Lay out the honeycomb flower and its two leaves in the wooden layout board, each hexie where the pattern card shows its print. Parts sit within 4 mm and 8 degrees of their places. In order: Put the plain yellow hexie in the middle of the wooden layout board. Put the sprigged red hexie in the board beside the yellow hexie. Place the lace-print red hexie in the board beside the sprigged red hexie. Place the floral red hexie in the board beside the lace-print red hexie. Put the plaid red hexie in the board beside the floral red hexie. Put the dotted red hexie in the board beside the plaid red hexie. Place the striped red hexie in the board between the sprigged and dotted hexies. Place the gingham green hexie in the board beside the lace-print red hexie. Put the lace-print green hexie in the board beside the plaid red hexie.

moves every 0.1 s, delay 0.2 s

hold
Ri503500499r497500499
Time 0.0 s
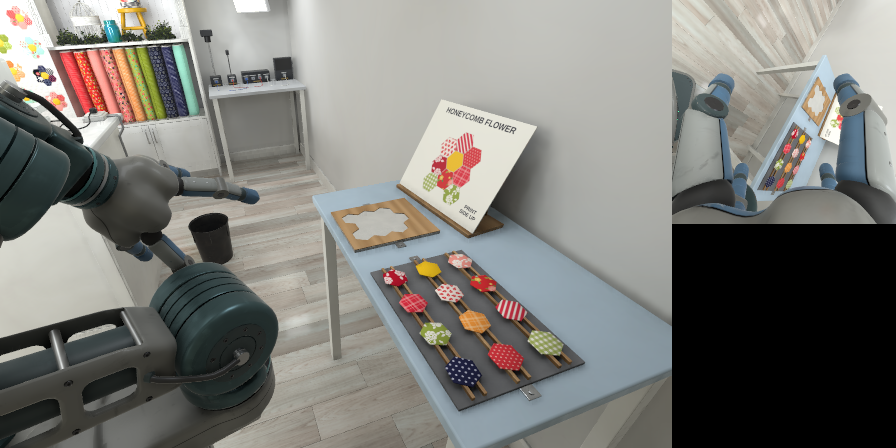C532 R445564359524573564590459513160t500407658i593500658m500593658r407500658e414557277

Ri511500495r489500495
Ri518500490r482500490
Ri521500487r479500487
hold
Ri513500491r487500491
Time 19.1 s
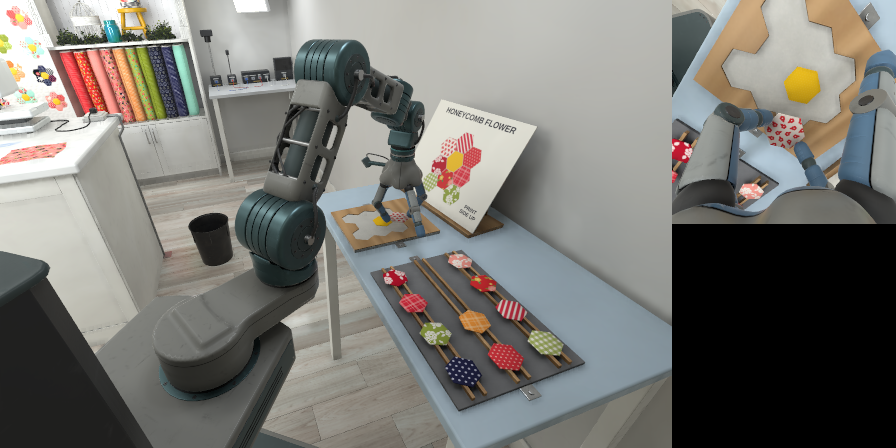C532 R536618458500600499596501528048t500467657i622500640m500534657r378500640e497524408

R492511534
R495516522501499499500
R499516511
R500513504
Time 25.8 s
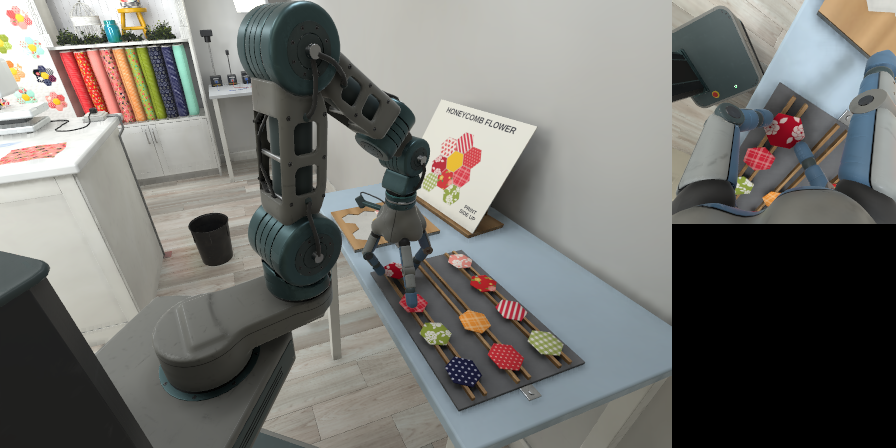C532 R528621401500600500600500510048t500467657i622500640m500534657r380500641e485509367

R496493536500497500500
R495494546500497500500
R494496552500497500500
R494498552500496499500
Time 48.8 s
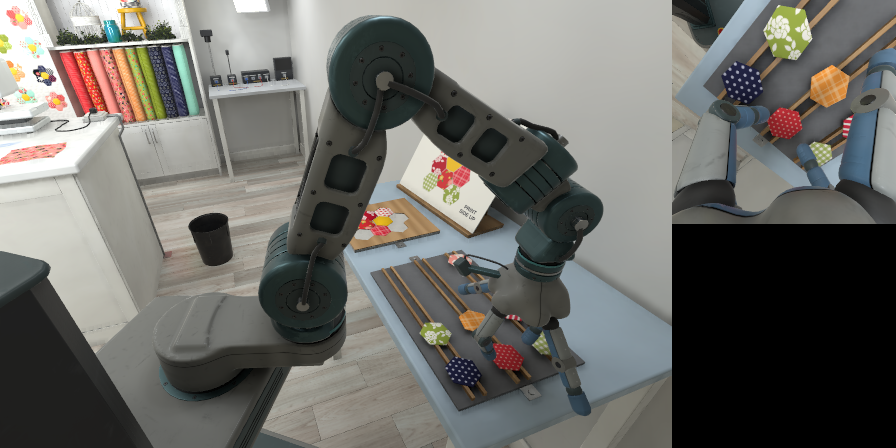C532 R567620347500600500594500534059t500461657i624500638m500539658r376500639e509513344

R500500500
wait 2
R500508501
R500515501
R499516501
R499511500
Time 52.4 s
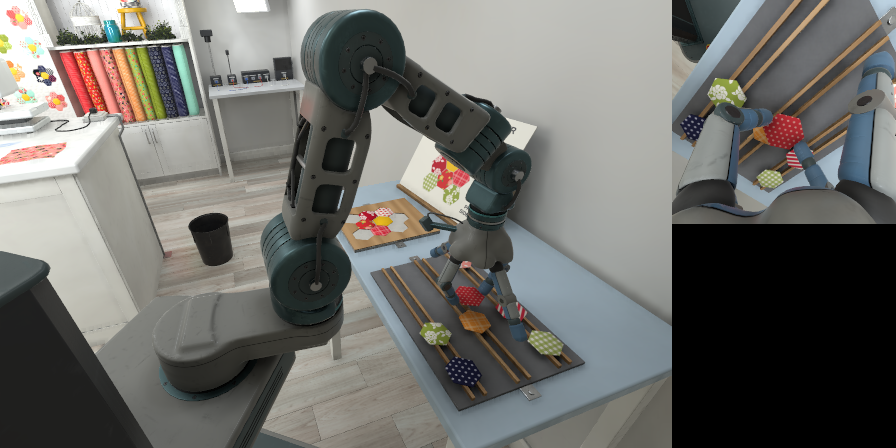C532 R558618381500600500595500533048t500466658i621500641m500533657r378500640e502512361

R487500553
R487500554
R487500554501501500500
R487500553
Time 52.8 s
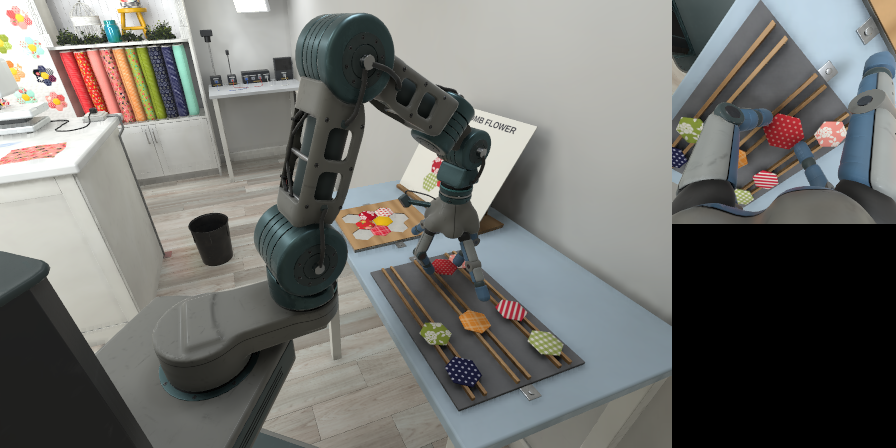C532 R552618404500600500595500532048t500466658i621500641m500533657r378500640e501513374

R487500553
R487500553500500500500
R487500553
R488500552
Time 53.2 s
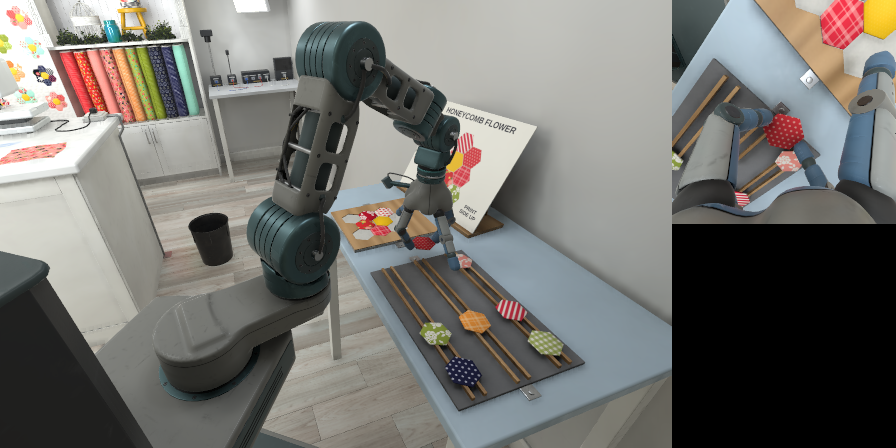C532 R546618424500600500595500531048t500466658i621500641m500533657r378500640e500515383

R489503549
R490506543501501500500
R492512532
R495516520
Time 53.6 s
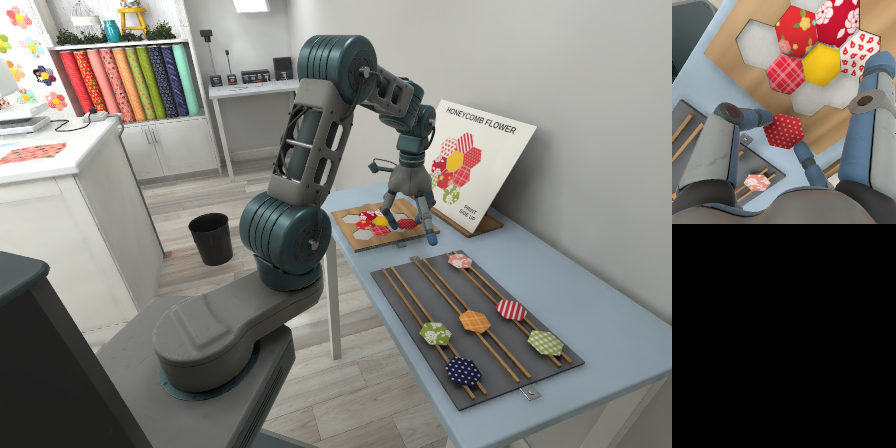C532 R540619448500600499595501531048t500466658i621500641m500533657r378500640e499521401

R498516510
R500512503
R500506500
hold
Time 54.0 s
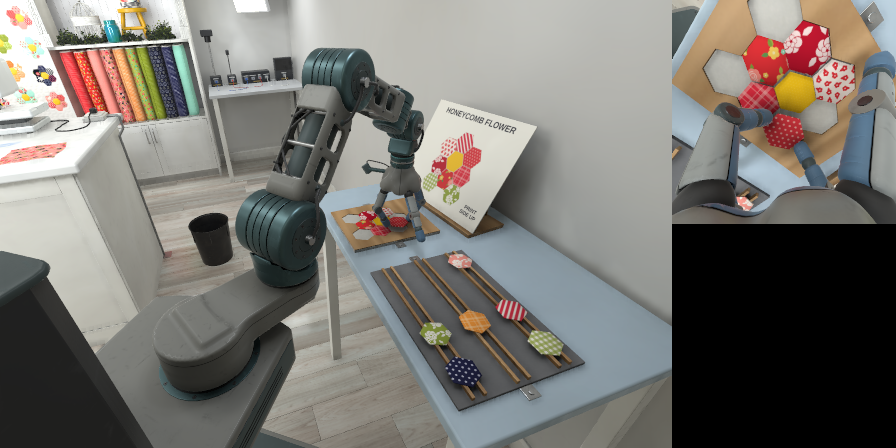C532 R538625456500600500595501530048t500466658i621500641m500533657r378500640e500525406

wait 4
Rm500499500
Rt500501500
Rt500499500m500501500
Rt500496500m500503500
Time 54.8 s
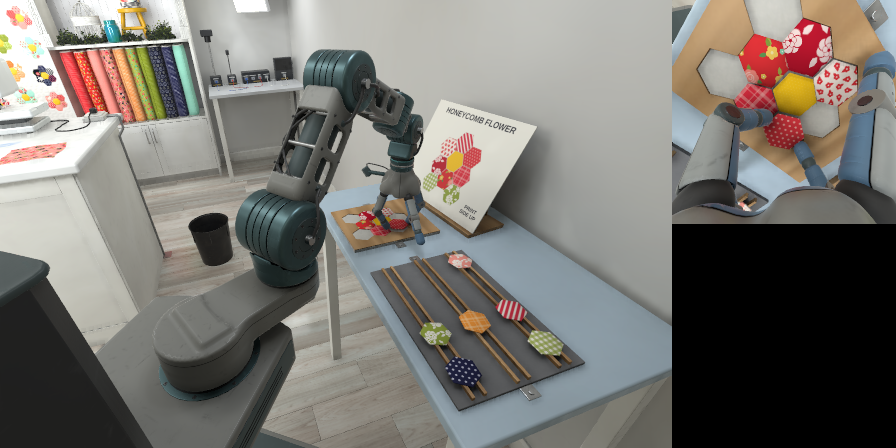C532 R538626456500600500595500530048t500466658i621500641m500534657r378500640e500525406

Rm500504500
Rm500503500
hold
Rm500502500
Rt500499500
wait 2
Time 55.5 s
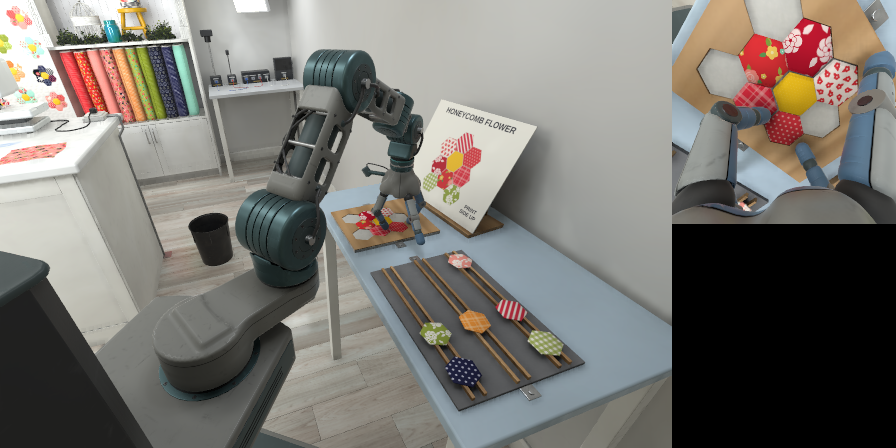C532 R538626456500600500595500530056t500462657i621500641m500538657r378500640e500525406

R500500501
hold
R500499500t500498500m500502500
R501491497
R503481493i501500499m500501500r499500499
R511479479500501500500i502500498
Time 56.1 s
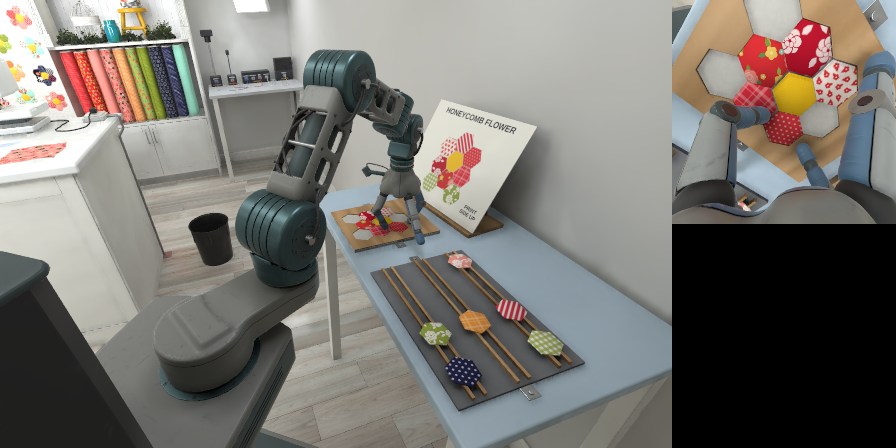C532 R538625456500600500595500530058t500461658i621500641m500539657r378500640e500524405

R519483463
R524491453500501500500i502500498r499500499
R524497450500502500500r499500499
R524500451499502500500t500501500r499500499e511494470
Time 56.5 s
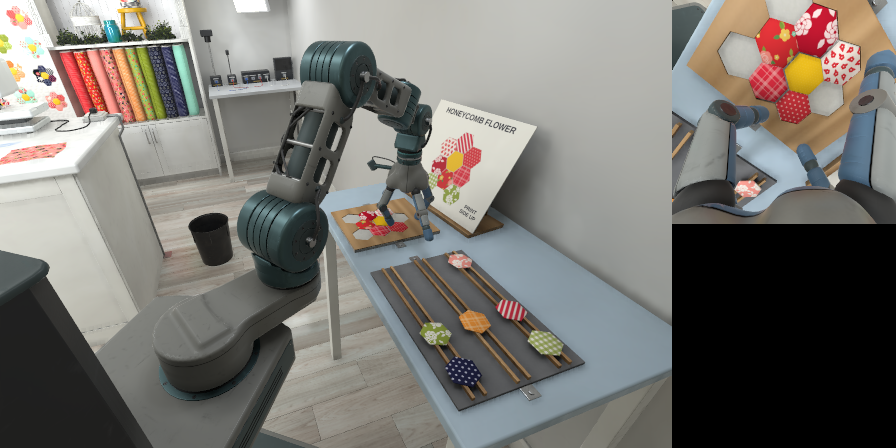C532 R544617445500600500596500529060t500460658i623500639m500539657r377500639e501519395

R524499451
R524499451500502500500
R524500451
R524500451499502500500
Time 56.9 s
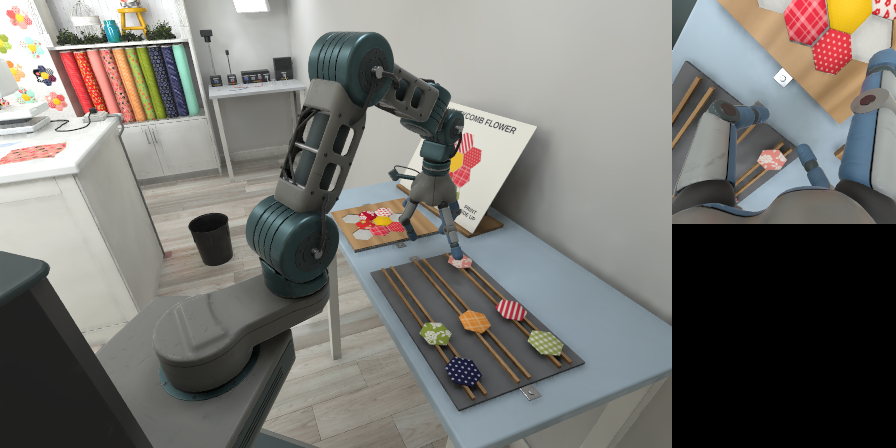C532 R555617424500600500596500527059t500461657i624500639m500539657r376500639e506517383

R525500451499502500500
R524500451500502500500
R524500450500502500500
R524500450
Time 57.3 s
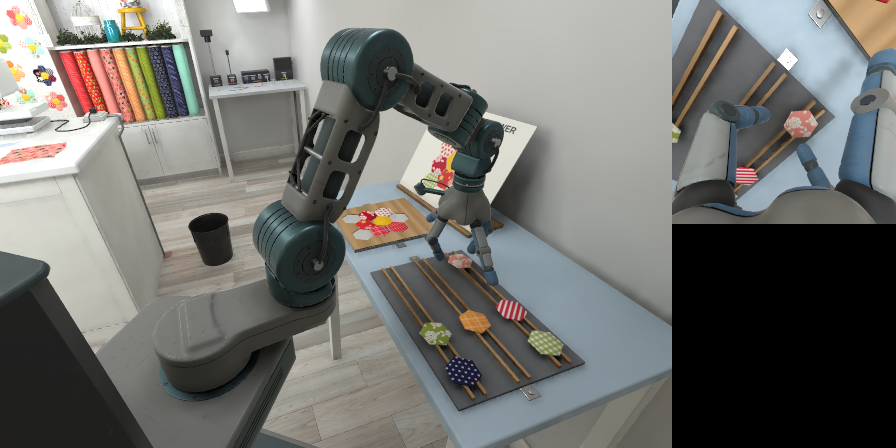C532 R566617403500600500597500525059t500461657i624500639m500539657r376500639e511517372

R524500452499501500500
R521501458
R518503464500501499500
R512506476500501499500
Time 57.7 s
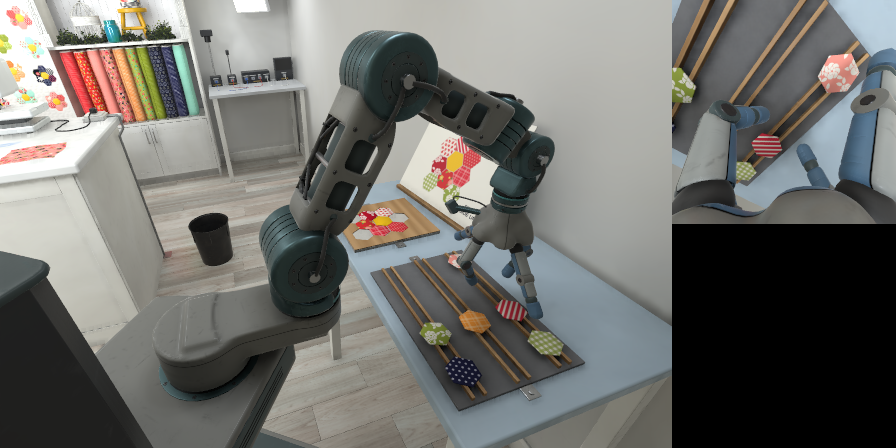C532 R576617383500600500597500523059t500461657i624500639m500539657r376500639e517518363

R506508487
R502506495
hold
hold
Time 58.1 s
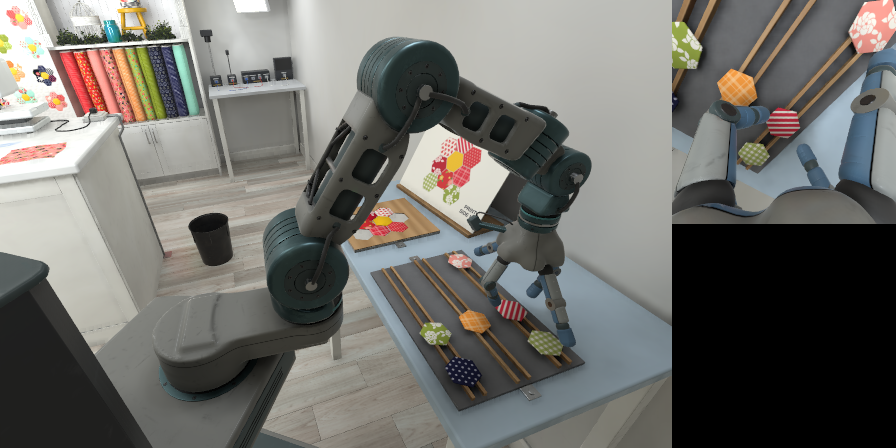C532 R581620374500600500598500522059t500461657i624500639m500539657r376500639e520519359

R500500500
hold
hold
R500508501
R500515501
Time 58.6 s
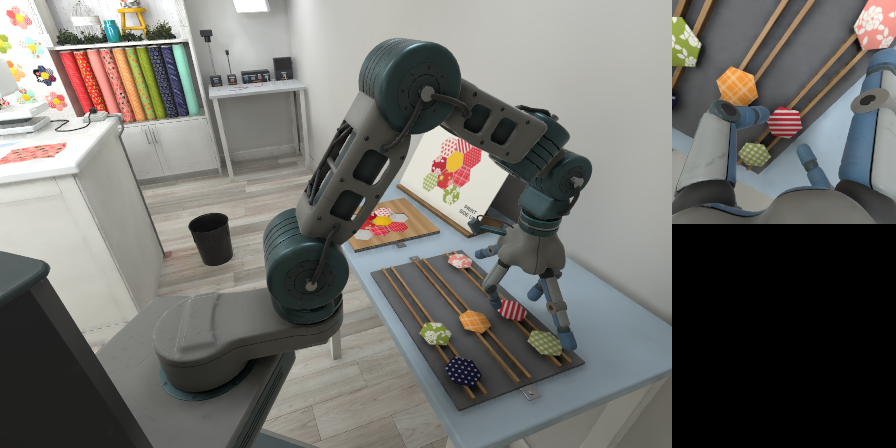C532 R581620373500600500598500522059t500461657i624500639m500539657r376500639e520519359

R500516500
R500511500
R499506500
hold
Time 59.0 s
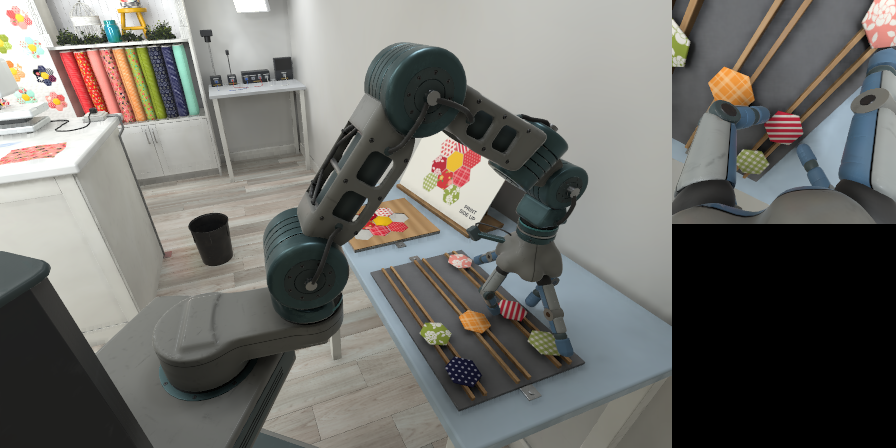C532 R581625373500600500598500522059t500461657i624500639m500539657r376500639e522521360

hold
Rt500505500m500495500
hold
Rt500505500
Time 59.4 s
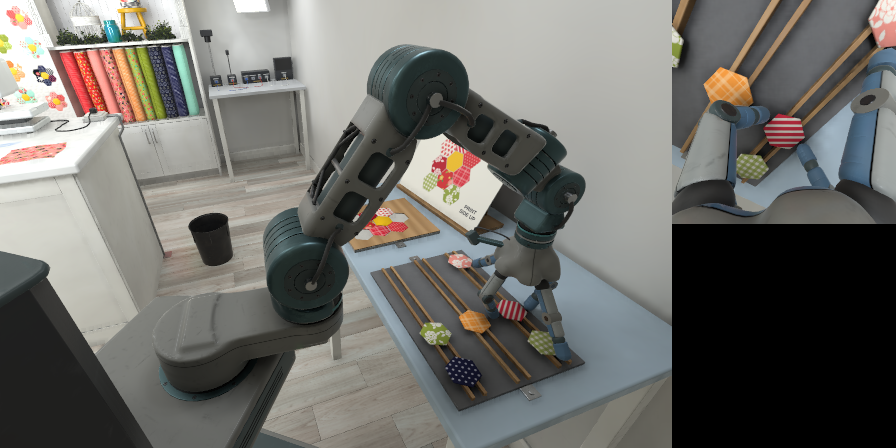C532 R581626373501600500598499522057t500462658i624500639m500539657r376500639e522521360

Rt500504500m500496500
Rt500501500m500499500
Rt500501500i499500501m500499500r501500501
R500499500
R500496500t500502499m500498499
R500492500i499500501r501500501
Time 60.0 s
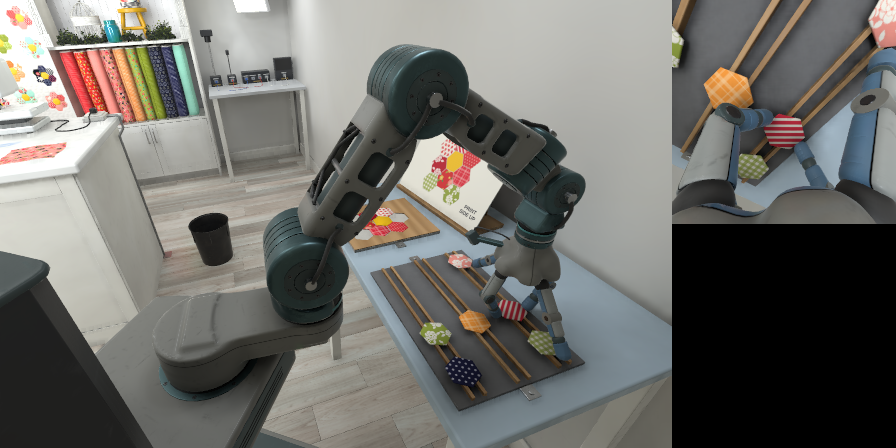C532 R581626373501600500598499522049t500467658i623500639m500534657r377500639e522521360

R500488500
R500486500t500501500m500498500
R500490501
hold
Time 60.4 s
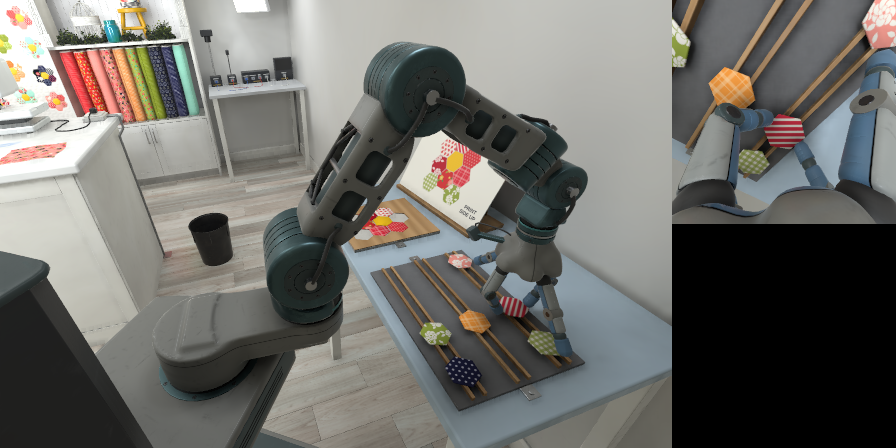C532 R581623373501600500598499522048t500468657i622500640m500534657r378500640e521520360

hold
hold
R500500499
R500500500
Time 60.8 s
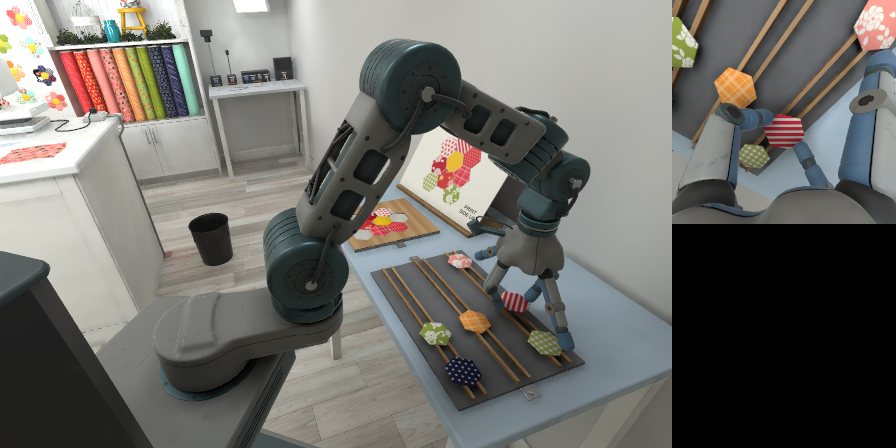C532 R581621374501600500598499522048t500467657i622500640m500534658r378500640e520519360

R498498506
R494494516
R488492529
R483493541500499500500
R480495549
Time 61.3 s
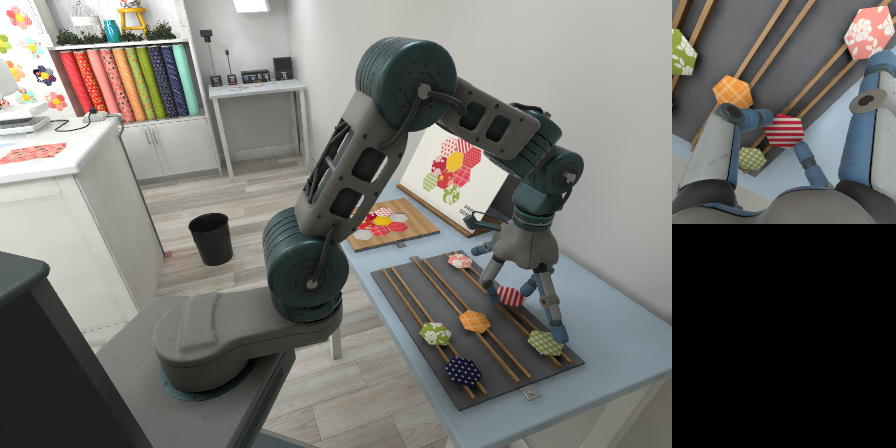C532 R578619380501600500598499522048t500467657i622500640m500534658r378500640e517518363

R479497552500499501500
R479499552500499501500
R480501551500498500500
R480501552
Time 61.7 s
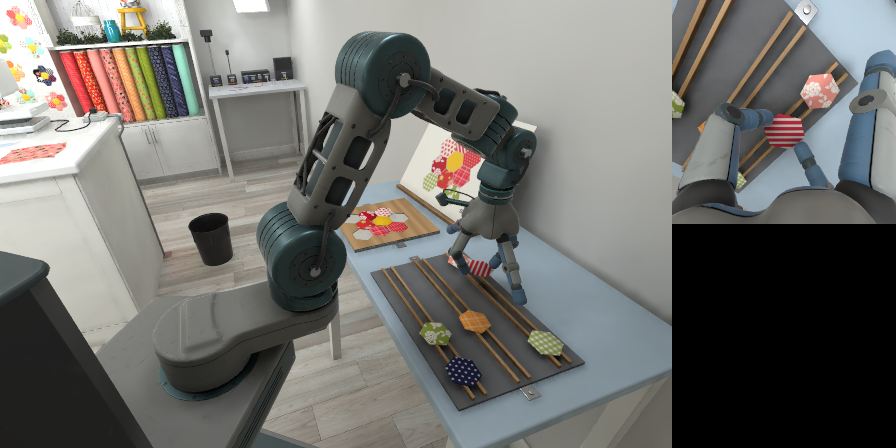C532 R569617401500600500597500523048t500467657i622500640m500534658r378500640e512518374

R479500552500498500500m500498499
R478499553501498500500
R479500552501498500500e494506525
R479500552e495508526
